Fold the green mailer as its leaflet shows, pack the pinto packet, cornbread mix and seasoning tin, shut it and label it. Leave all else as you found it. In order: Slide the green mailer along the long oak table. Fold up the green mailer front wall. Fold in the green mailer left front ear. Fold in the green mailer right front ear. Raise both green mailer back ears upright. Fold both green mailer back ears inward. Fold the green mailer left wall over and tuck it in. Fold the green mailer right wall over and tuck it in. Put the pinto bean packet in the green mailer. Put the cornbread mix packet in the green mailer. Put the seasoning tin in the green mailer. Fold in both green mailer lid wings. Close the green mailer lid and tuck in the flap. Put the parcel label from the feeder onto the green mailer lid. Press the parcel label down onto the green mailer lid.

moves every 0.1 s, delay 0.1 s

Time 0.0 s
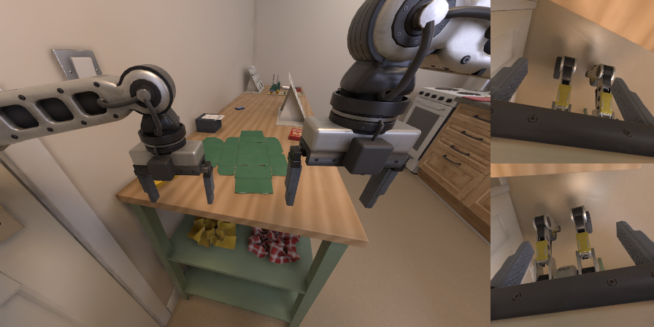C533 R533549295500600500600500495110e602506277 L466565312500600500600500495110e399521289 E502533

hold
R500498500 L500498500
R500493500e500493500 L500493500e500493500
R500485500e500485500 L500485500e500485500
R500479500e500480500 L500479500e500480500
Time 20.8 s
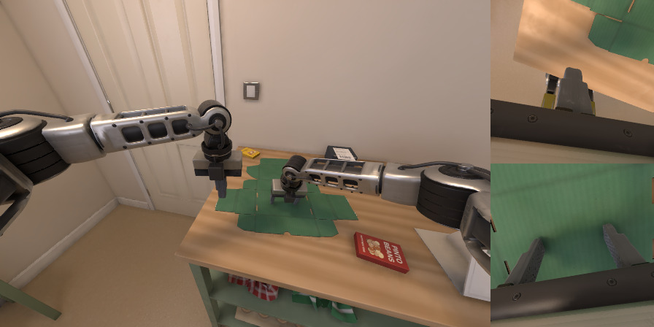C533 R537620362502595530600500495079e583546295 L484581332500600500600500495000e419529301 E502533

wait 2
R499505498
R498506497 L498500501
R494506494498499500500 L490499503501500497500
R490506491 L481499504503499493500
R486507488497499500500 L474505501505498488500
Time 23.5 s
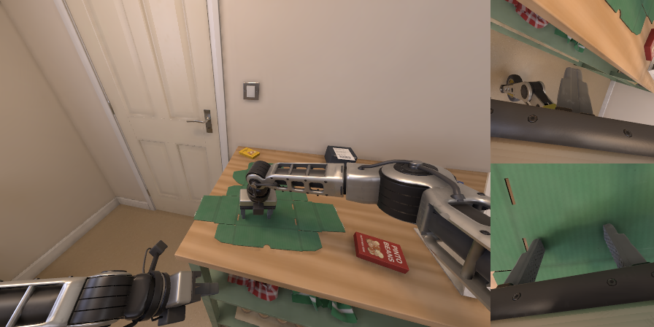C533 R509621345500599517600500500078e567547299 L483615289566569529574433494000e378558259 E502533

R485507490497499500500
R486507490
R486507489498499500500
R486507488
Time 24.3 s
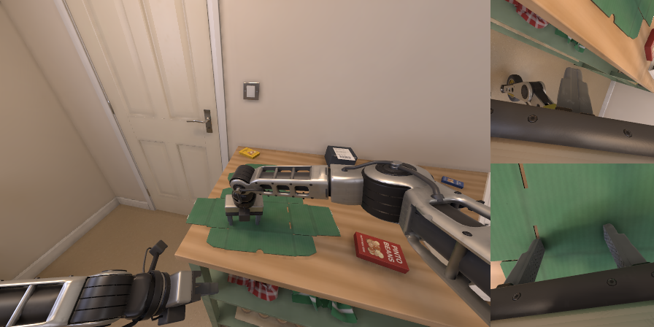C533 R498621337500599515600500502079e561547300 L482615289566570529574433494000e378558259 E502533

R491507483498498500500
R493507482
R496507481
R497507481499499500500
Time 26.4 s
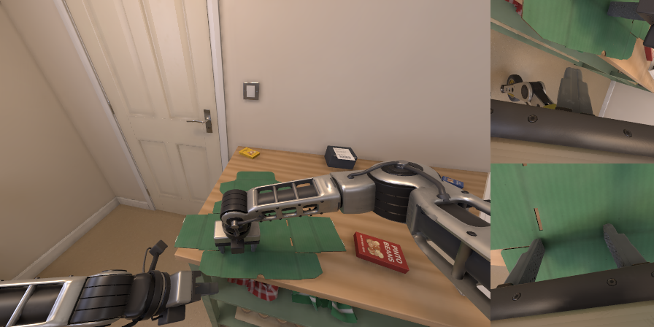C533 R494621315499599515600500506079e563547299 L482615289566570529574433494000e378558259 E502533

R496497489
R500489496499500500500
R511486512500501500500
R523490523500503500500
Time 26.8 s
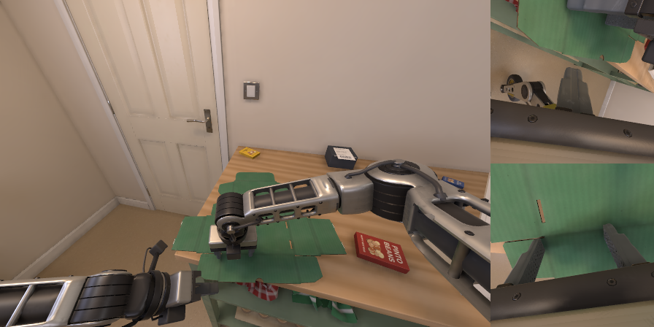C533 R493618312499599514600500506079e564545300 L483615289566570529574433494000e378558259 E502533

R530495530500504500500
R532498533500504500500
R533500533500504500500
R531500531500503500500
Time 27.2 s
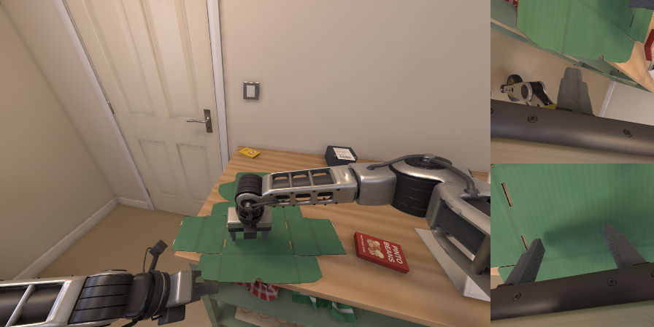C533 R506616326500599514600500500079e575543298 L483615289566570529574433494000e378558258 E502533

R525500525500503500500
R518500519
R509500510500501500500
hold
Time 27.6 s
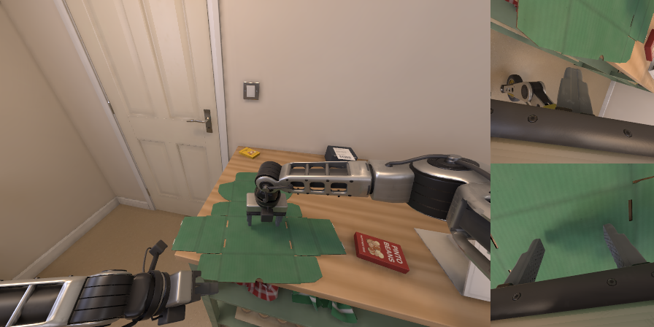C533 R517616336500599514600500497079e579543297 L482615289566570529574433494000e378558258 E502533

hold
hold
hold
E491501
E468502
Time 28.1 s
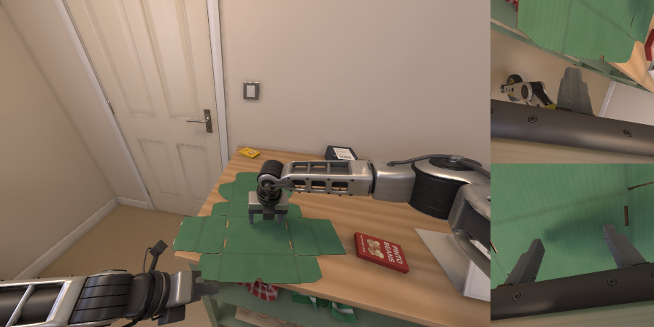C533 R516616336500599514600500497079e578543297 L482615289565570530574433494000e378558258 E502533

E436505
E410507
E401507
E413506
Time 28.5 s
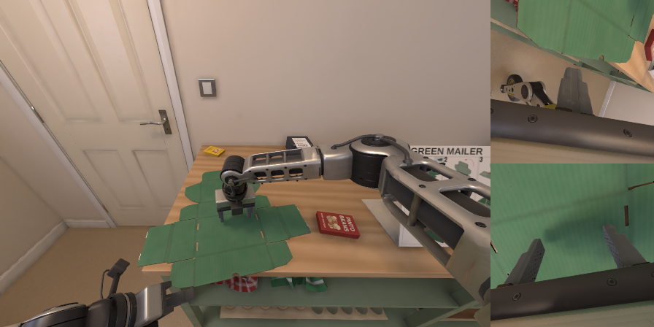C535 R474615334495599513594500535079e546542321 L460615278550570552571433522000e375557210 E480535

E442504
hold
hold
hold
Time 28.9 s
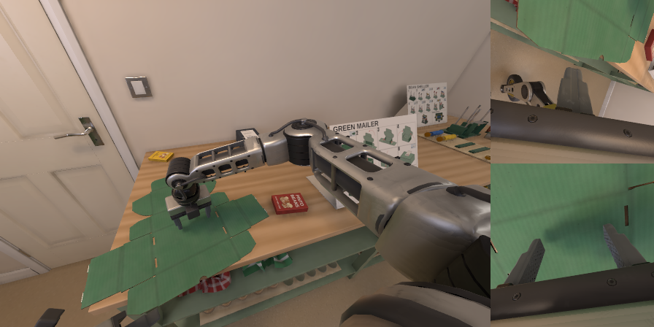C535 R458615330493599512588500548079e532542327 L453614272542570558567433532000e379557193 E472535

hold
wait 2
R504509502 L502511504500499500500
R506518503500501500500 L504522508500498500500
R504520502 L506526510500497500500
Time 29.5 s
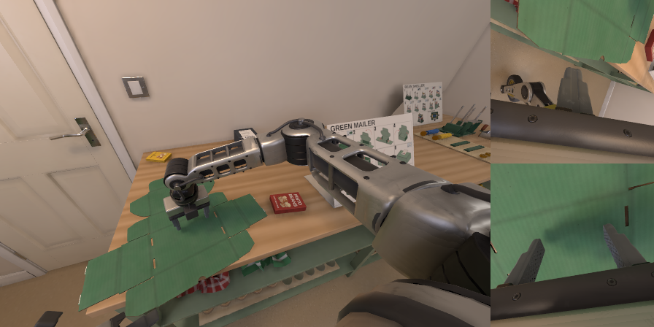C535 R459617330493599512588500548079e532544328 L453618273541570559566433533000e380561194 E471535

R502517501 L505524510e510524506
R501513500 L503515506500499500500
L500505503
L496495507
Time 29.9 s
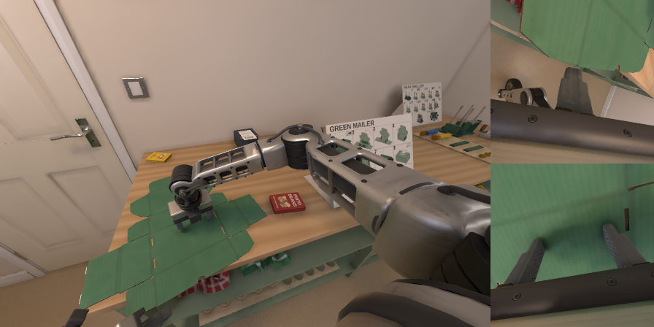C535 R459620331493599512588500548079e532545328 L455626277539570560565433535000e383568196 E471535

L493488511e498496504
L494481511499500501500
L494475512499500503500
R501514499 L492474516498500505500
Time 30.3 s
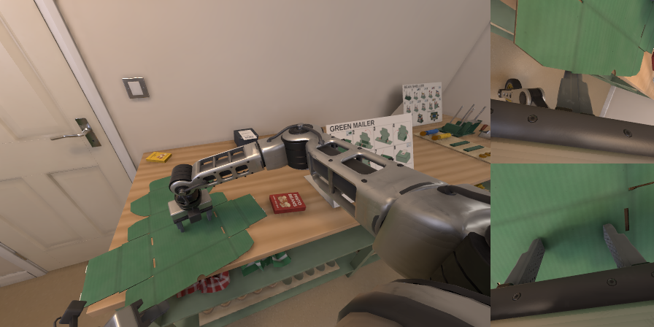C535 R459620331493599513588500547079e532545328 L453619280538571559567435536000e381564199 E471535

L491475519497500506500
L489478522497499507500
L488483525497499508500
L486488528496500508500
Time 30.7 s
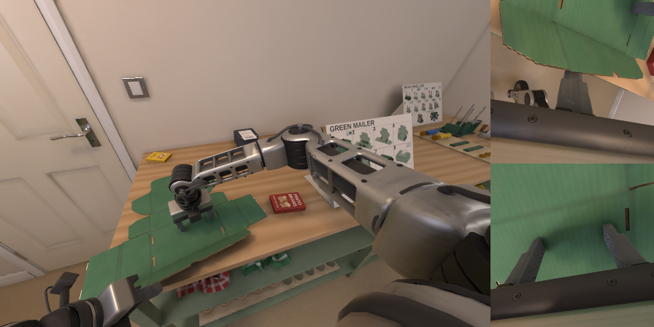C535 R459620331493599513588500547079e532545328 L449610286531577555572443539000e379561208 E471535

L486492529494501507500
L489497529492503503500
L492500529490505499500
L493504528489506496500
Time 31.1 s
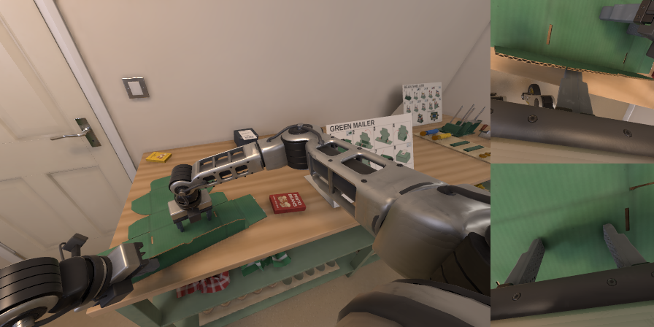C535 R459620331493599513588500547079e531545328 L445607299529585543578453542000e381557221 E471535

L492509526490506495500
L491516522491506495500
L492519517492505495500
L495520512495503497500
